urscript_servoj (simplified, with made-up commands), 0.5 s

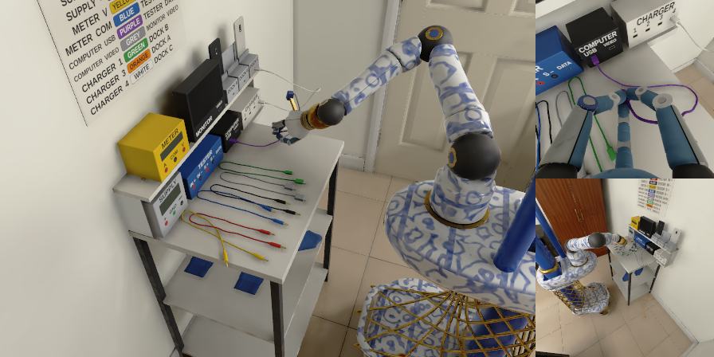R joints 67 63 73 123 45 -57 52, 618 -139 919, 74 -26 -62, -63 -58 -51, 5, tips 0 -6 145, 11 4 146, -13 5 146. Torso joints 515. Base. Camera 180 912 1749, 31 -67 -67, -92 -38 -4
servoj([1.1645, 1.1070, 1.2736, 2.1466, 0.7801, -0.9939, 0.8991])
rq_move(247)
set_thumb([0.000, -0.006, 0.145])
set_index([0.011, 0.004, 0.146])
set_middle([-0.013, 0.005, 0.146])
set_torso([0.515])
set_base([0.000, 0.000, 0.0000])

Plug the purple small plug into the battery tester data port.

servoj([1.0154, 1.5967, 1.3649, 1.8752, 0.3518, -0.8847, 1.3280])
rq_move(255)
set_thumb([0.000, 0.000, 0.141])
set_index([-0.003, -0.001, 0.138])
set_middle([0.001, 0.000, 0.138])
set_torso([0.513])
